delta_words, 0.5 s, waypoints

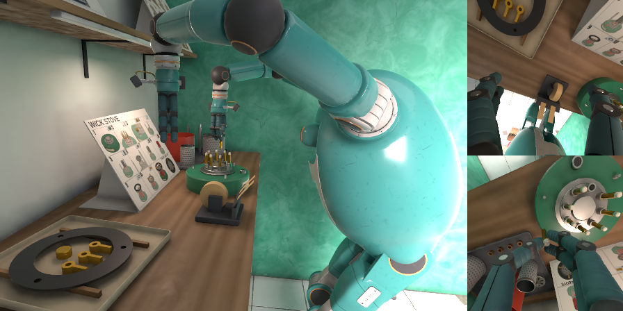R -48 214 1167, 2 100 -1, -38 0 -92, 0, tips 0 -10 145, 12 10 148, -12 6 146. L -158 124 729, -1 100 1, -24 -1 97, 126, tips 0 75 145, 12 -74 147, -12 -74 147. Base. Camera 386, 1 24 97, 100 -4 0

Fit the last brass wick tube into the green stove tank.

R right 17 up 21 near 74 tipnear 2 ccw 34 tipright 1 close 1t500505499i500493497m500500500 L right 0
